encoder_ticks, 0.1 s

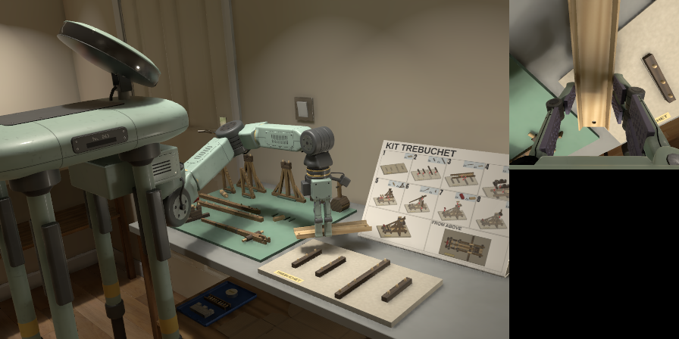R joints -19 106 78 115 70 94 -60, 542 -278 901, -1 1 -100, -62 -78 0, 49. Torso joints 589. Base. Camera -460 -1110 1454, 65 71 -28, 71 -69 -8
1831,3250,2935,3360,2849,3118,1365,49,589,0,0,2048

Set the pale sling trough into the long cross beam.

1925,3237,2938,3331,2869,3124,1476,38,589,0,0,2048
